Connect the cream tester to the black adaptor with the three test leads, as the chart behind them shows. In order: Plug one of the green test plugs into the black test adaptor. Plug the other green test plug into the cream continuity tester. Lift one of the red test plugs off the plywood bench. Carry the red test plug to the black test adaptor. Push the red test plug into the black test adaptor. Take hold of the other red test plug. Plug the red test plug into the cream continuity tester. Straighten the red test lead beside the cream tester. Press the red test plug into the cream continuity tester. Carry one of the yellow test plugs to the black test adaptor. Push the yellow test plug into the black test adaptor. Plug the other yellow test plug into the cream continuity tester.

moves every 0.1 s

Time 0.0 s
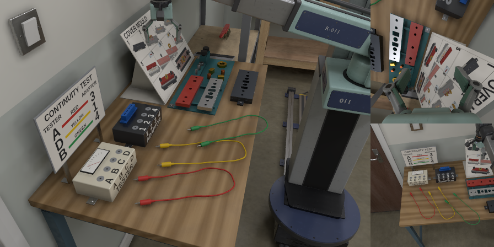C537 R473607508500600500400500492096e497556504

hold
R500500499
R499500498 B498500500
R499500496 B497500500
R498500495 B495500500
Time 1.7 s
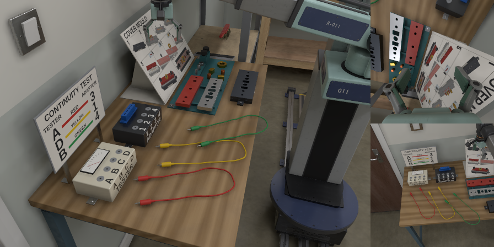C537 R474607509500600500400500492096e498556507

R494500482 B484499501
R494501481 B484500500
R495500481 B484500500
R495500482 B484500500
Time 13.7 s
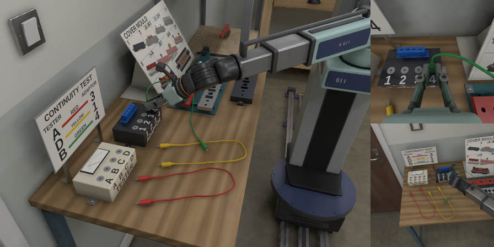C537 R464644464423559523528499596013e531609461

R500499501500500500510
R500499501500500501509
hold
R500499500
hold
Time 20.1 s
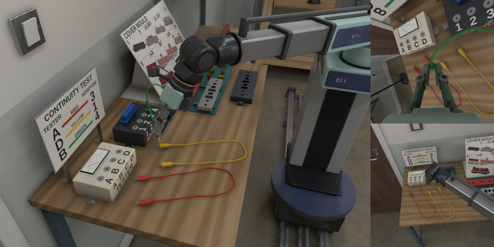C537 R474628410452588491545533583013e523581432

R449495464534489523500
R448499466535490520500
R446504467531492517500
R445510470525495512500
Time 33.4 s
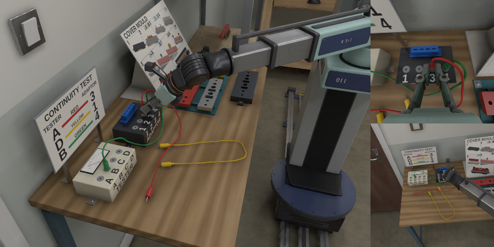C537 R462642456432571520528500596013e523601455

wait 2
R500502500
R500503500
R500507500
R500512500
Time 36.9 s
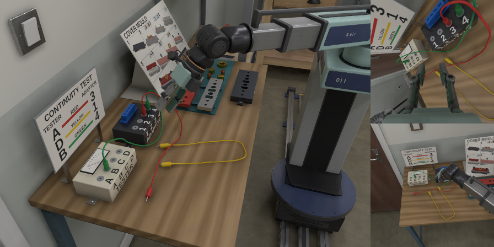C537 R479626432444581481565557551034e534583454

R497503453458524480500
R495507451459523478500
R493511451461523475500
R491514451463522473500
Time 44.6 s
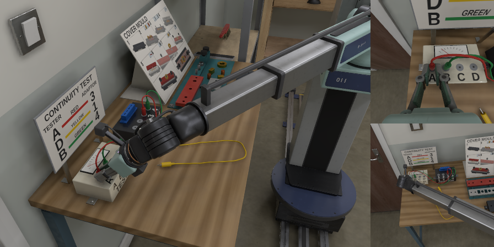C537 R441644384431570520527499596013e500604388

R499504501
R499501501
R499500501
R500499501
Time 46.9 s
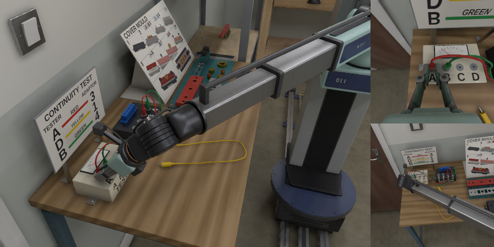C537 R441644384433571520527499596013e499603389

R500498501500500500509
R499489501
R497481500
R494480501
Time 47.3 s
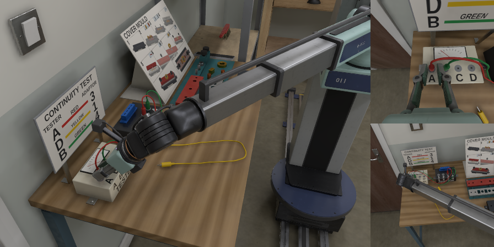C537 R441641385433571520527499596022e499600389

R492486502
hold
R496499501
hold
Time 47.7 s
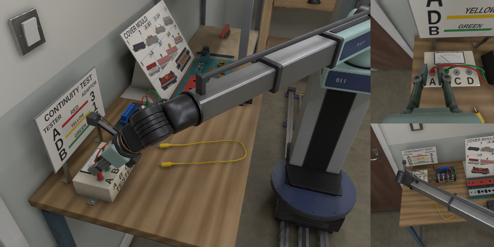C537 R439637385433571520527499596022e497597389

R499500501501500500478
R500500500
hold
hold
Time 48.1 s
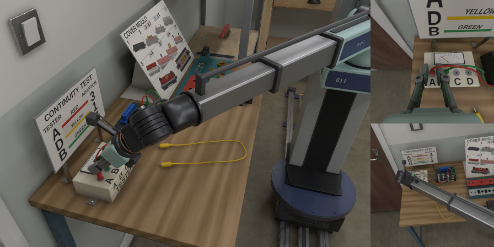C537 R438637385433571521527498596009e497597389

hold
hold
R500503500
R500508500
R500513500
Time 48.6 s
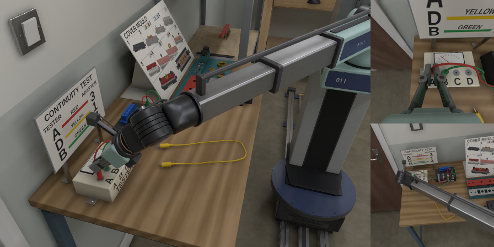C537 R438637385432571521527498596005e497597389

R500518500
R500522500
R499524500
R499525500
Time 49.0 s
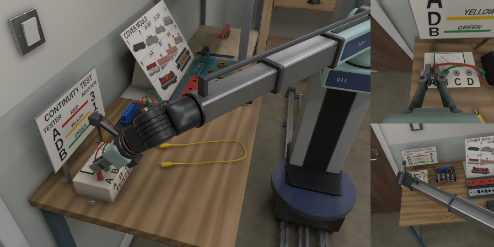C537 R439637385430569520527499596005e497599389

R499525500
hold
hold
hold
R498513501
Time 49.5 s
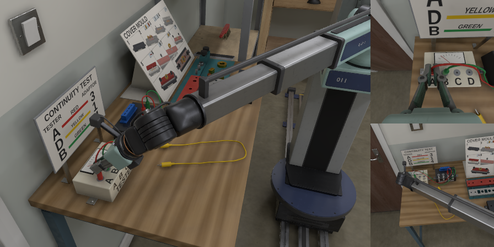C537 R439638385430568520527499596005e498600388

R498504501
R498501501
R498499501
hold
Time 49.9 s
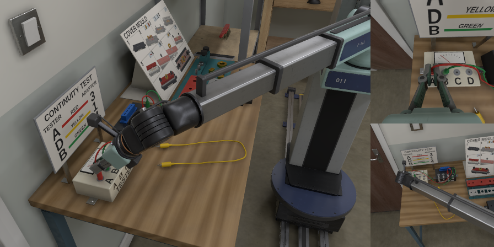C537 R439638385432571521527498596005e497598389

hold
hold
R500505501
R500511501
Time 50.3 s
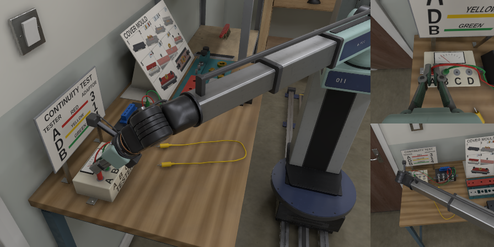C537 R439638385433571520527498596005e497597389

R500517500
R499523500
R499526500
R498529501
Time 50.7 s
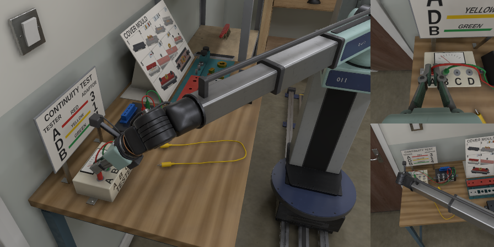C537 R439638385430569520527499596005e497600388

R498529501
hold
hold
R498515501
R497505501
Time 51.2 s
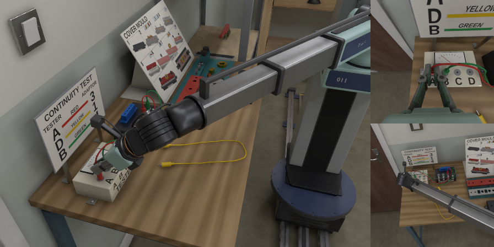C537 R439639385430568520527499596005e498600388

R497501501
R498499501
R498498501
hold
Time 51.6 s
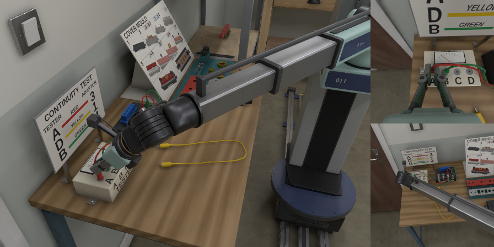C537 R439638385433571520527498596005e497598389

hold
R499499501500500501516
hold
hold
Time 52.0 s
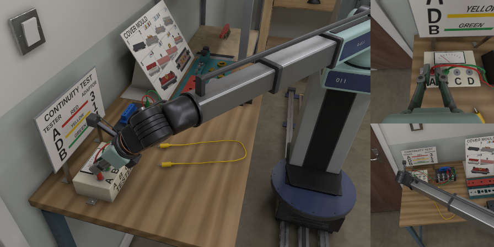C537 R438638385433571520527498596019e496598389

hold
R503498499
R507493498
R515485496
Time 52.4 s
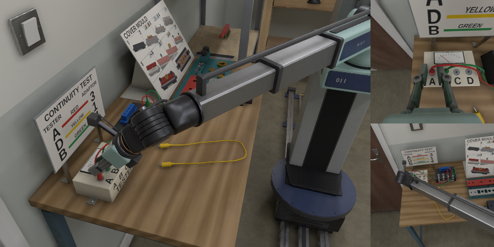C537 R439637385433571520527498596022e497597389

R526475494
R536468496495505501512
R543466502485513504500
R542473509474522507500
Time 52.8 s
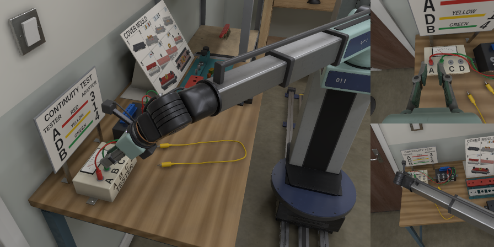C537 R450627384433571520533505594031e508588389

R536480513466528509500
R531487516462532509500
R528492519461534508500
R527496523461534507500
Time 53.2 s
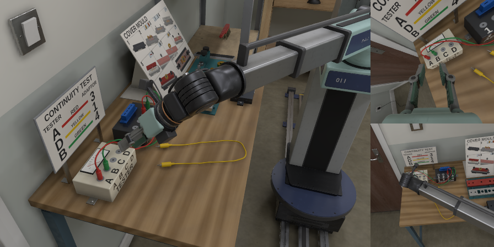C537 R462622390432572513560545566034e520583398

R527498525460534506500
R526501528460534505500
R526503531460534504500
R525506534461534504500
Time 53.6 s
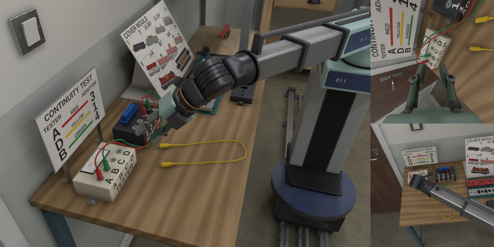C537 R471622399432573507573568509034e530582411

R525509535461534503500
R524511536462533502500
R522513536461533501500
R520515536461533500500
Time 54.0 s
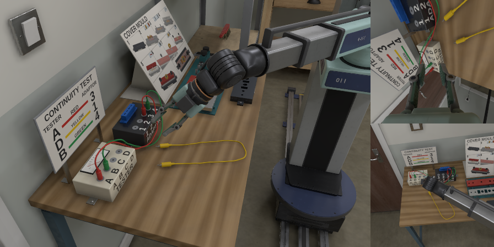C537 R479625412431573500563560450034e539586427

R518518536461534499500
R515520535462533498500
R513523534463532498500
R508526531467528498500
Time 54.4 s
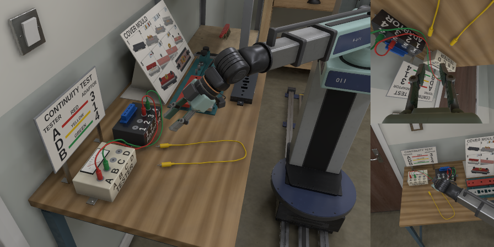C537 R485632424432573494534525409034e545592442

R503530526474522498500
R499529519484515498500
R496523510492507499500
R496515505
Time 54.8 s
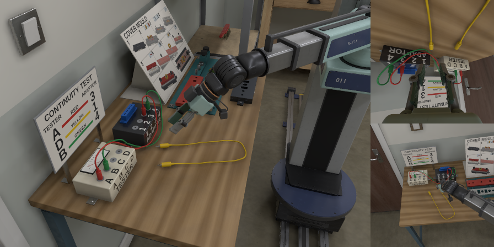C537 R485641432432572490515501401034e546600450

hold
hold
hold
hold
R498507499
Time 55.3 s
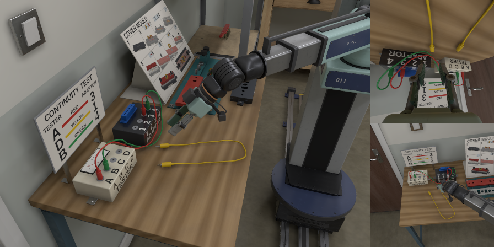C537 R484643432431572490514500401034e545601450

R495515499
R491525498
R489531498500501500500
R489531498
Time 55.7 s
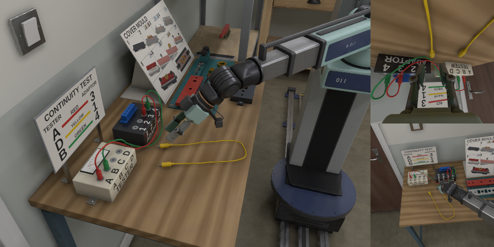C537 R482650432431572490514500401034e543607449

R490527499
R493519499
R496512499
R498506499
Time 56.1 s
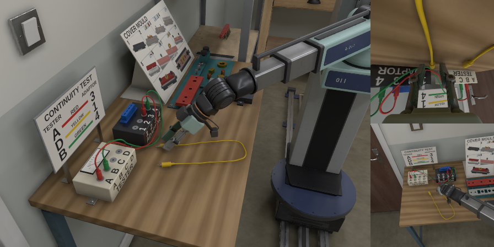C537 R479658431431572491514500401034e540614449

hold
hold
R500500500500500500466
hold
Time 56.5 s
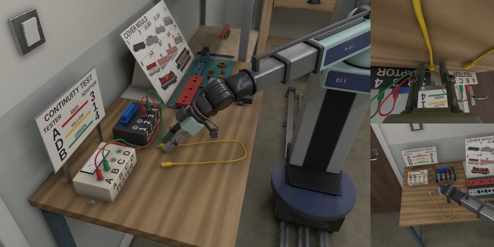C537 R479659431431572491514500401034e540615449

hold
hold
hold
hold
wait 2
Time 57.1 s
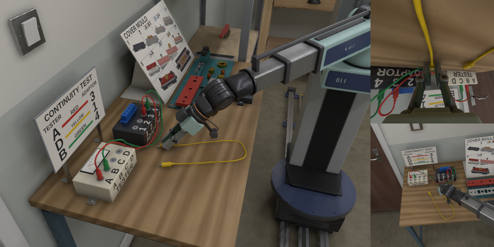C537 R479659431431572491514500401012e540615449

R501494501
R502486501501499500500
R504472501504496500500
R504461501510492501500
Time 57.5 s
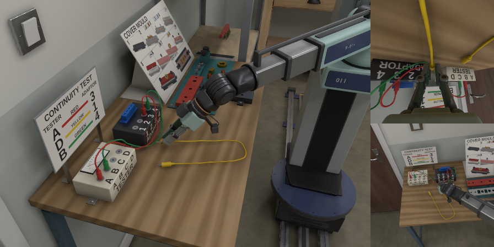C537 R480653431432572491516503401012e540611449

R502457502520483502500
R500458502530475503500
R497463502536469503500
R494466502539467502500
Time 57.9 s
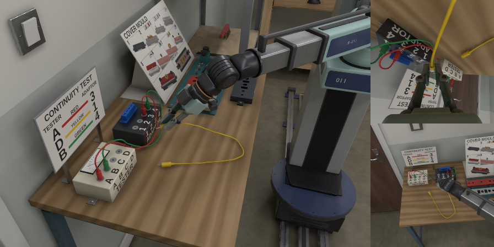C537 R480638432431572496543536418012e541599447

R492469503540466501500
R490472504541466500500
R489474504541466500500
R487477504541466499500
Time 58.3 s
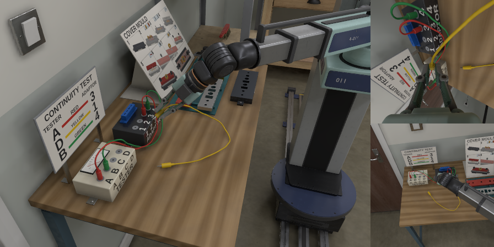C537 R476629433431572503567566467012e538590445

R485479504541466498500
R484482504541465497500
R484485505541465496500
R483488505541466495500
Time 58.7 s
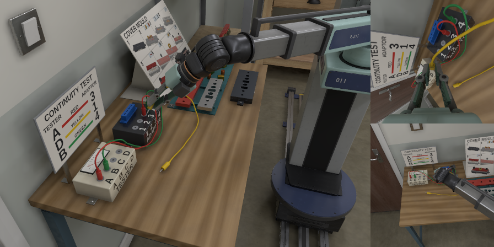C537 R471622435430571509570564531012e533585442

R483492505542466494500
R483495504542466493500
R483499504541466492500
R483503505540467492500
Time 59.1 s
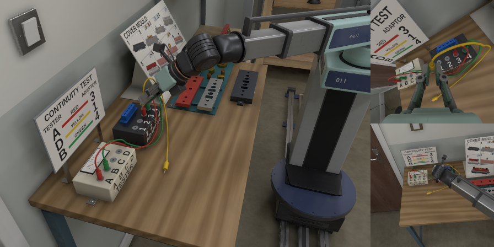C537 R465621436431570516550531581012e527583440

R480515506535472492500
R477527506528478493500
R481536504517486496500
R487539503
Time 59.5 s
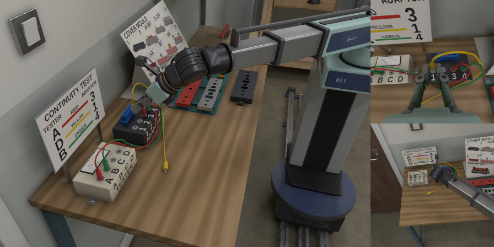C537 R458630438431569521529500596012e519590438

R495532501
R498523501
R500512500
hold
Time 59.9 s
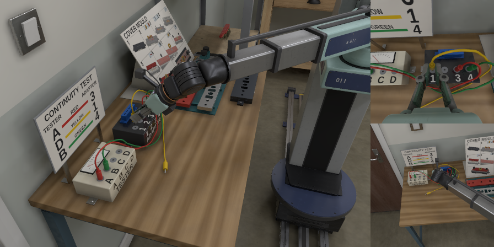C537 R457638438430569520528499596012e518598438

hold
R500500500
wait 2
R500503501
R501506501
R501509501
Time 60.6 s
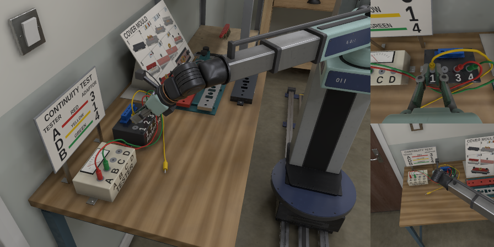C537 R457639438430569520528499596012e518599439

R500509500
R500509500
R500508500
R500506500
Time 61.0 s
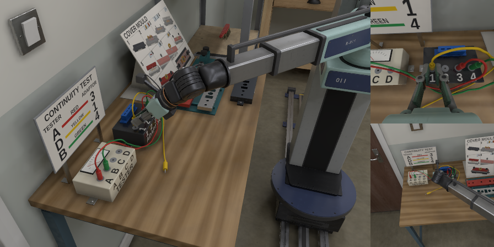C537 R457642438430569520528499596012e519602439

R500504500500500499500
hold
hold
R500508500
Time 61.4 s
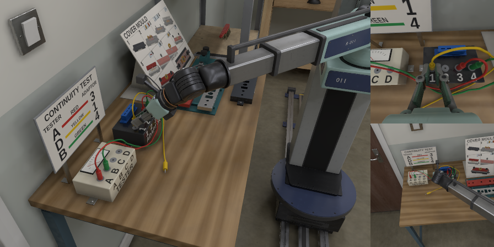C537 R457642438430569520528499596012e518602439

R500514500
R500518500
R500519500
R500517500
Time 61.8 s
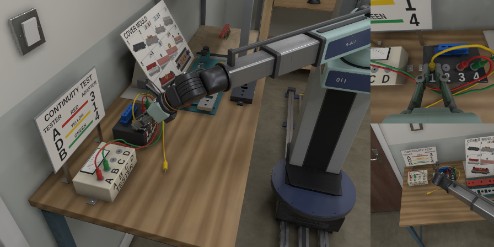C537 R457645438429567520527500596012e519605438

hold
hold
R500513501
R500508501
R500502501
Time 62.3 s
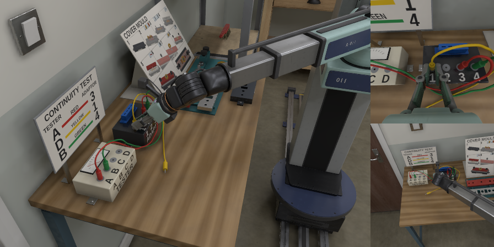C537 R457645438429567520527500596012e519606438

R500499501
R500498501
R500497501
hold
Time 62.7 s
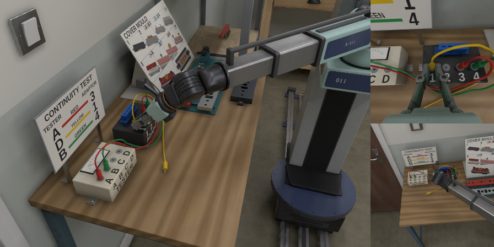C537 R457645438431569520528499596012e518604439

hold
R501498500501500500510
hold
hold
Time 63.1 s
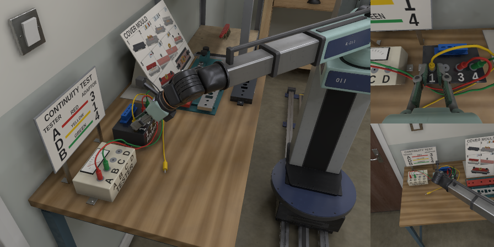C537 R457644438431569521528499596023e518603439

R500500500
R502498499
R507494498
R516485495
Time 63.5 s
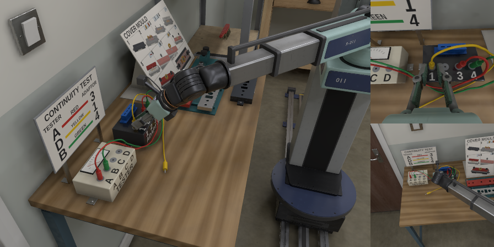C537 R458642438431569521528499596023e519603438

R526474491
R534467488492503499511
R538464485480507497500
R535470486467513494500
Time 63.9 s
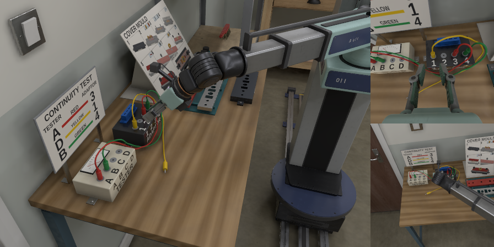C537 R470631434433573514533511594034e528593438

R528477487458518490500
R522485488454522486500
R516491488454524482500
R513496487455525479500
